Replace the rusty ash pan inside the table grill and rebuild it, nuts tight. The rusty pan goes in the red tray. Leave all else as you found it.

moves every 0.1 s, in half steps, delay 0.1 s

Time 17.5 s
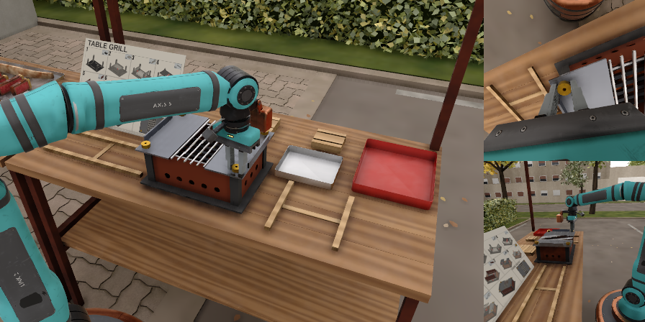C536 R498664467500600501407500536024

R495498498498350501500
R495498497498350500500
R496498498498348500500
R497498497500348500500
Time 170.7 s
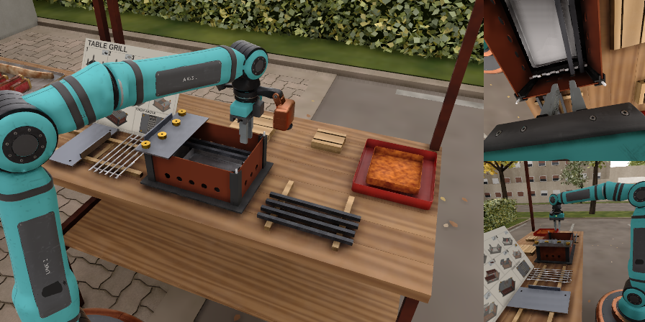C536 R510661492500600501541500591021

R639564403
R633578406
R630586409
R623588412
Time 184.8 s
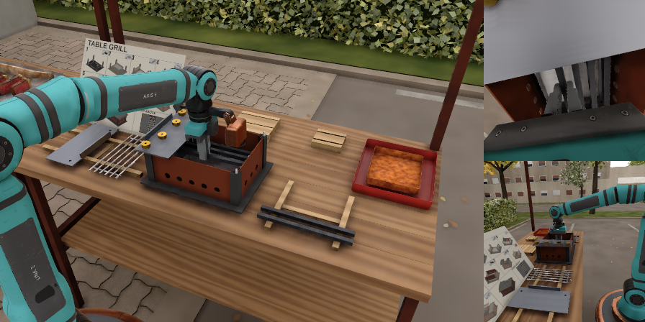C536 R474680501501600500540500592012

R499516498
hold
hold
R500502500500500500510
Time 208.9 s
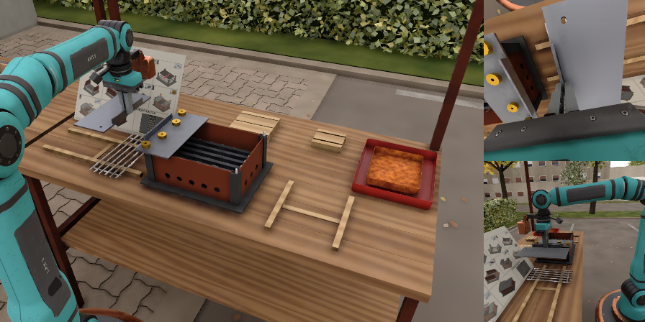C536 R420655528500600500408500540005

R656480432
R657488429
R656490427
R656492427
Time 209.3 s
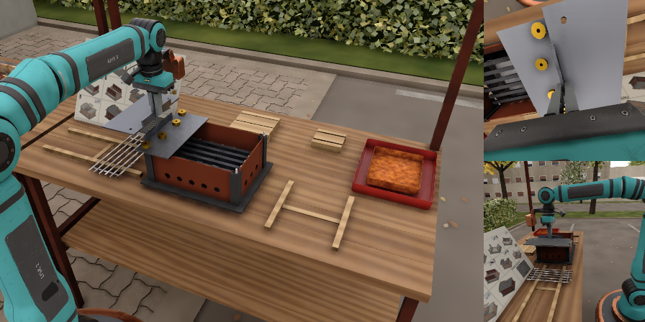C536 R445653518500600500408500540005

R657492429
R655492430
R655492430
R655492430
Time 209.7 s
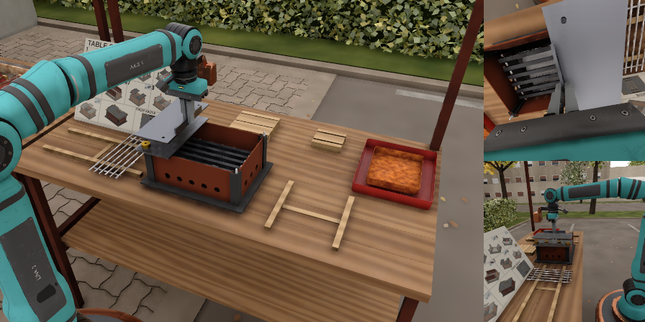C536 R469653507500600500408500540005

R657492429
R657492429
R651494432
R640496436
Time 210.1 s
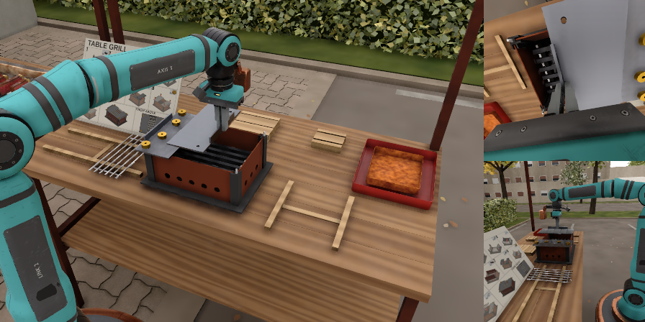C536 R494653496500600500408500540005

R613504448
R578518464
R541522480
R517516490
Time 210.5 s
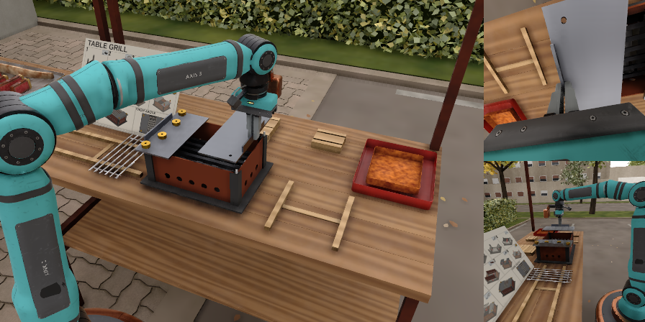C536 R512655488500600500409500540005

hold
hold
hold
hold
R496502500
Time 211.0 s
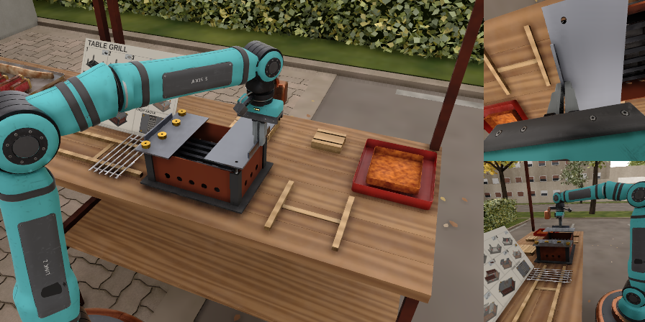C536 R513657488500600500409500540005

R496512500502498504500
R495522498
R496526500
R497526499
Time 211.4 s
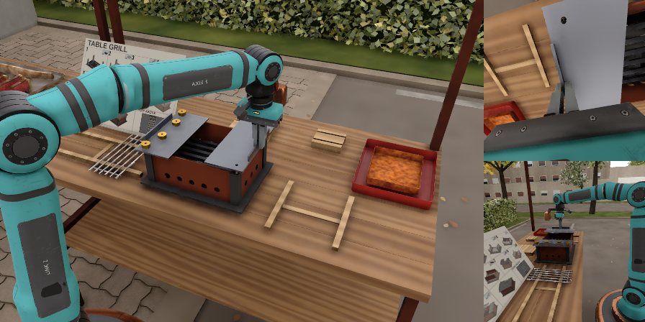C536 R513661488500600500408500540005

R497524499
R497514499
hold
hold
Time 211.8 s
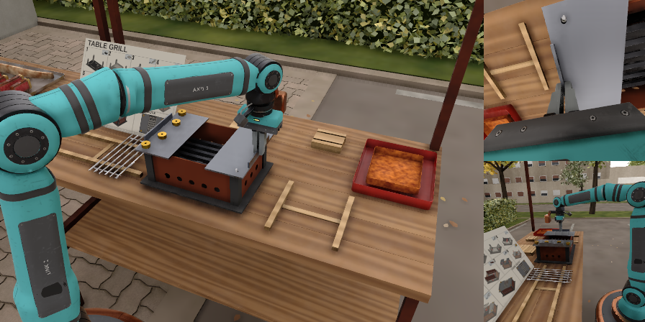C536 R513665488500600501408499540005

hold
R497502499499500498520
hold
hold
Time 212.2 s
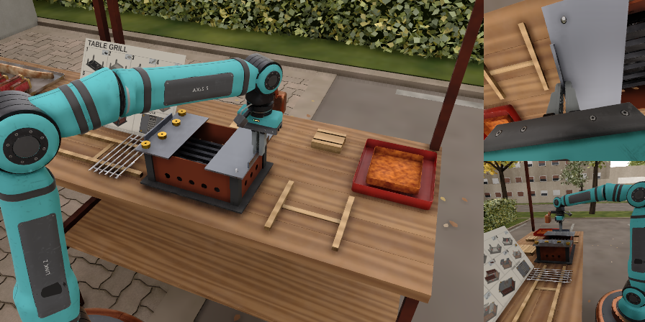C536 R513665487501600500408500540025

hold
R498488501
R498466501
R493446503500498500500
R482436508500492500500
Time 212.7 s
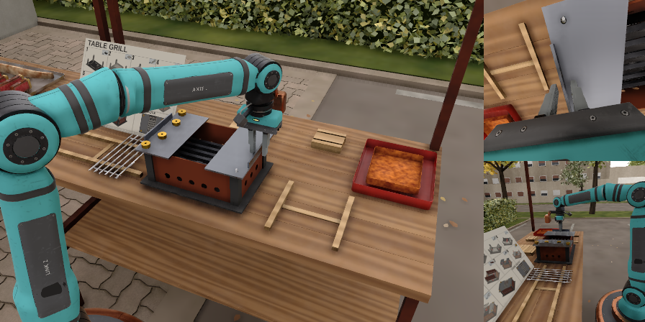C536 R513663488500600500408500540025

R459444522500480500513
R427464543500462500500
R395482562500446500500
R373492576500434500500
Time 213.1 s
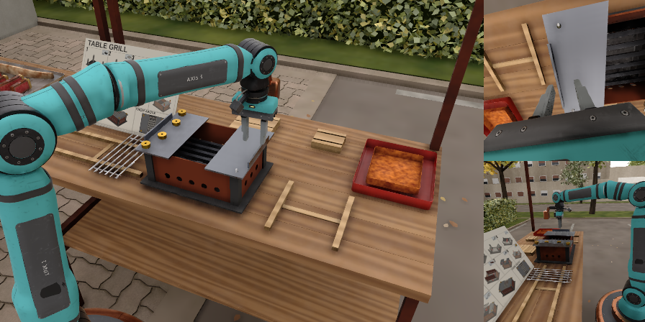C536 R506656492500600500404500528038

R360496582500428500500
R355498585500426502500
R352498588500424502500
R353498587500424502500
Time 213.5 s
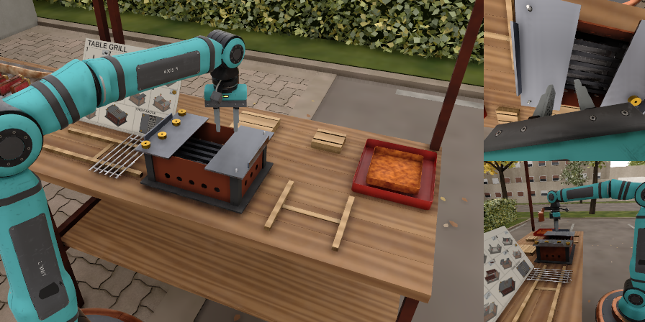C536 R485655505501600500401501490038

R355498587502424502500
R358498584501426502500
R373498576501434503500
R396498560502446501500
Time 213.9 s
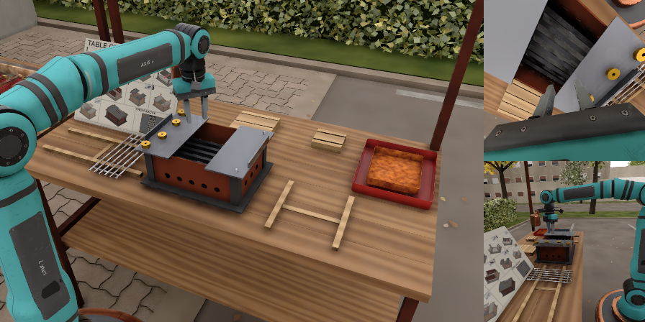C536 R463655518501600500413500451038

R430500541502464501500
R462500522502480501500
hold
R494498500
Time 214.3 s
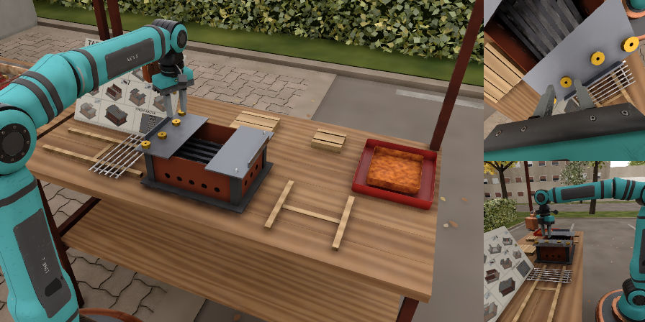C536 R452655525501600500425501434038

hold
hold
hold
hold
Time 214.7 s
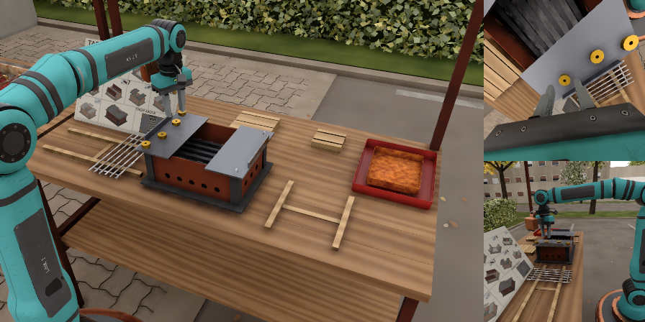C536 R451655525500600500425500434038

R503498497
hold
hold
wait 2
R497516497
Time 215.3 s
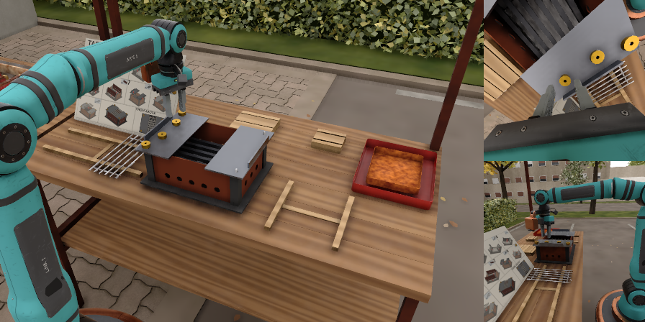C536 R452655525500600500425500434038

R496536499
R496552499
R498554499
R498540499
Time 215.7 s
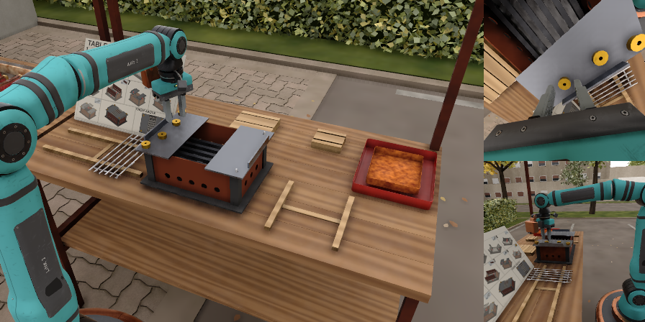C536 R451662525500600500425500434038

hold
hold
hold
R500498497500500500462
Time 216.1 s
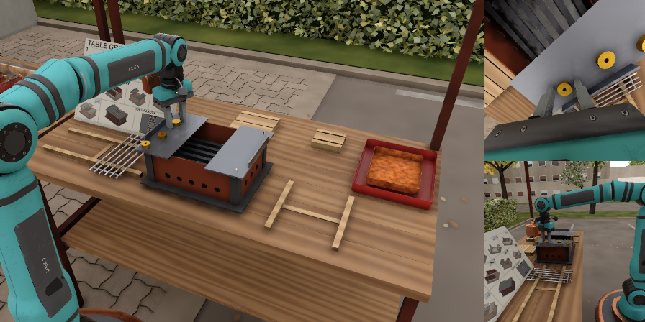C536 R451665525500600500425500434038

hold
hold
hold
R500494497
R500480497
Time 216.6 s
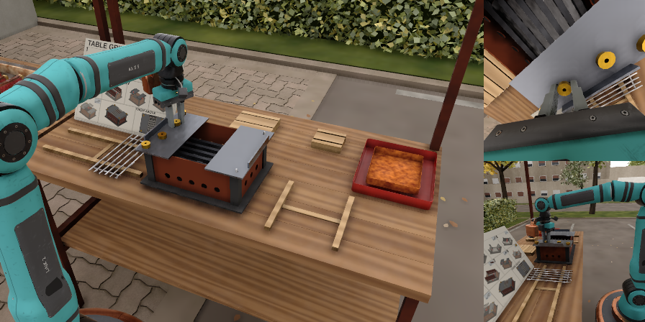C536 R451665525500600500425500434025

R500464497
R500448497
R498444499
R498458499
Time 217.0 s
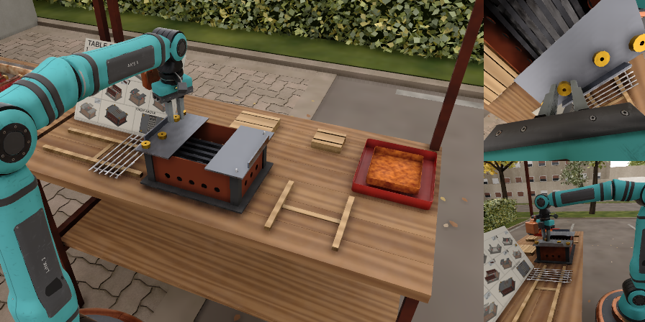C536 R451659525500600500425500434025

R498476499
hold
hold
hold
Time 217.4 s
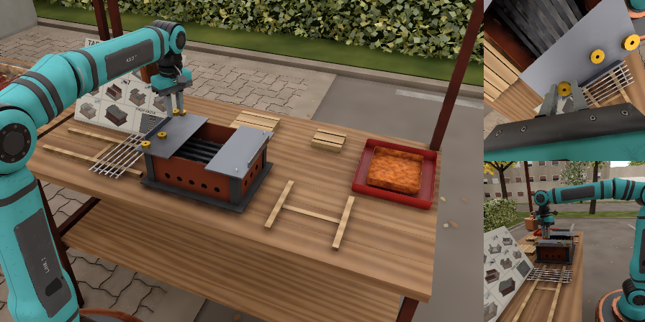C536 R451656525500600500425500434025

R518496495500488500500
R542498489500476500500
R581498481500452500500
R614498477500432500500
R641496471500416500500
